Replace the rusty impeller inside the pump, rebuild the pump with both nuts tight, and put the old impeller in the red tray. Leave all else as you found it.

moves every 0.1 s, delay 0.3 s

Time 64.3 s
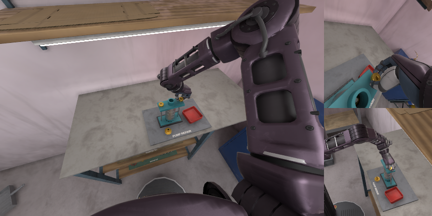C551 R529604355501600500580499560019t514522604i520553605m505555605r492534553l482533549e555516314 E493552

R501499499501446500500e562543476
R502500499501445500500t497514496r500500498l500501498e549535475
R502500499500447500500
R502500500500453500500
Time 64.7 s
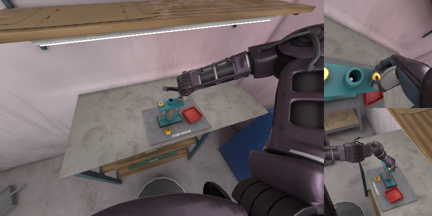C551 R528604354500600499516501599019t515523604i521553605m505555605r492534551l482533546e581527309 E493552

R502500501500460501500i498492497m500493497r500501498l500501498
R502500501500464500500e506510497
R502500502501464500500e507526499
R502500502500463500500e504535502
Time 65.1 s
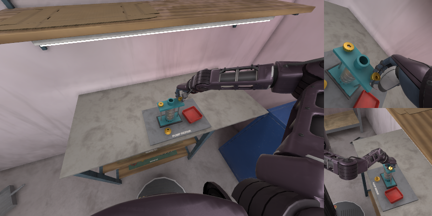C551 R529604354501600499445501583019t515523604i521553606m505556605r492534549l482534545e594535302 E493552

R501499501500465501500t496513496r499501499e499534505
R501498501500478501500
R501497502
R500497502
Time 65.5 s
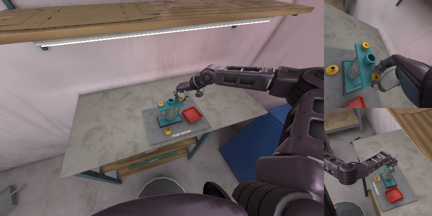C551 R529604354501600500410501544019t514523604i521553605m505556605r492535547l482535543e596544302 E493552

R500497502
hold
R500498501500500500500
Rt500513496m500491497r500501500
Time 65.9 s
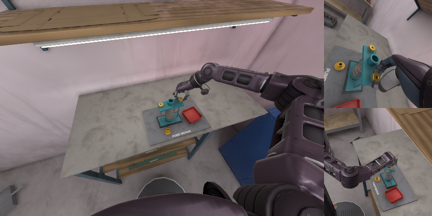C551 R529604354500600500403500526019t512523604i520553605m505556605r491535547l482535543e595549302 E493552

R500499501
hold
hold
R500497500
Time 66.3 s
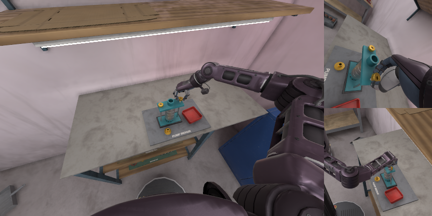C551 R529604354500600500403500526019t511523604i520553605m505556605r491536547l482535543e595549302 E493552

R500495500
R499494500t501513496i498493498
R498495499t502511497i499495499m500492497
R498496498t503512497
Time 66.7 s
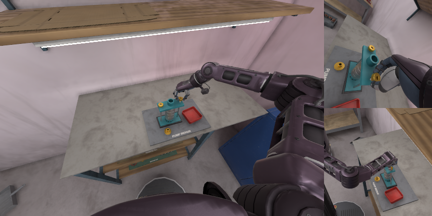C551 R529604354500600500403500526019t511523604i520552605m506556606r491536547l482535543e595549302 E493552

hold
R499498498
hold
hold
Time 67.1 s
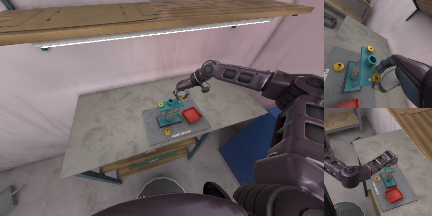C551 R529602354500600500403500526019t511522604i520552605m506556605r491536547l482535543e595548302 E493552

hold
R500494497500501500500
R502491494500502500500
R509497483500507500500
R517506471500512500500
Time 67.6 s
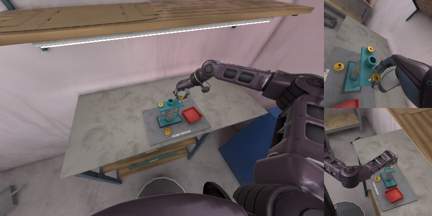C551 R529602354500600500403500526019t512522604i520552605m506556605r491536547l482535543e595548302 E493552

R523512462500515500500
R524517460500516500500t503514496i498494498m499491496
R518527468500513500500
R511539478500509500500
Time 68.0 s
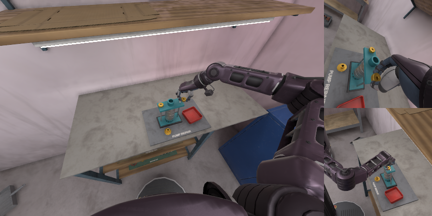C551 R533601348500600500406500535019t512522604i520552605m506556605r491536547l482535543e602547295 E493552

R504547490i499494498m500493497e501512498
R500551497499502500500e495511508
R499552500
R499551500500500500500t500514496
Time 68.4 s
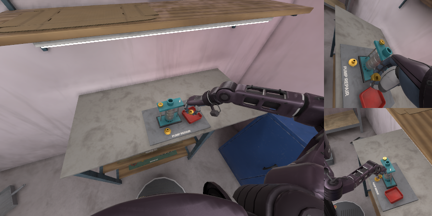C551 R541612335500600500415500552019t514522604i519552605m505555605r491536547l482535543e610551284 E493552

R500547499
R500539499
R499527499
R499517499
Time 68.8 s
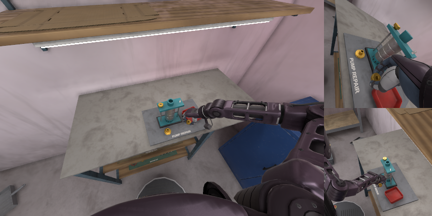C551 R541634334500600499415500553019t514522604i520552605m505555604r491536547l482535543e607557288 E493552

R499507499
hold
hold
hold
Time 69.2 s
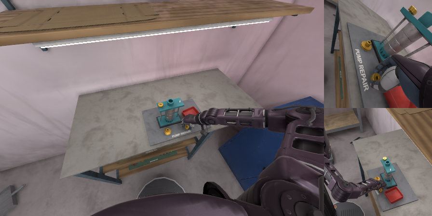C551 R541647334500600500415500553019t513522604i520552605m505555605r491536547l482535543e604563291 E493552

Rt499514496
R499500500
R499500501
hold
hold
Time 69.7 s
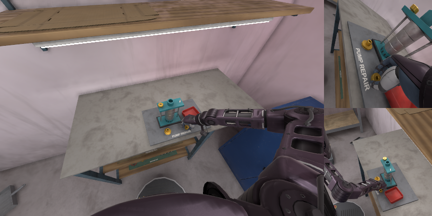C551 R541647334500600500415500553019t513522604i520552605m505555605r491536547l482535543e604564291 E493552

hold
Rt501507498i500497499m500496499
Rt501500500i500500501m500499500
Rt500498500i500502500m500502500
Rt500496500i500504500m500504500
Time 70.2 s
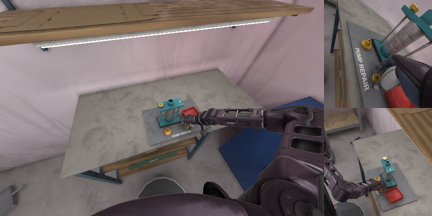C551 R541648335500600500415500553019t512522604i520552605m505556605r491536547l482535543e603564291 E493552

Rt500495500i500509499m500507500r500500501l500500501
R499499499t500497500i500508500m500505500r500497503l501498502
R499493499m500502500r500499504l501498504
R499484499r500499503l500499503
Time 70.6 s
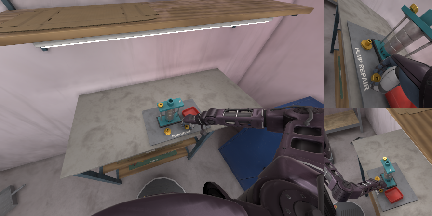C551 R541648335500600500415500553024t512519604i520554605m505558605r491536547l482535543e603564291 E493552

R499470499r500500505
R499457499l500500503
R498448499r500500504
R498444499r500500502e510477488
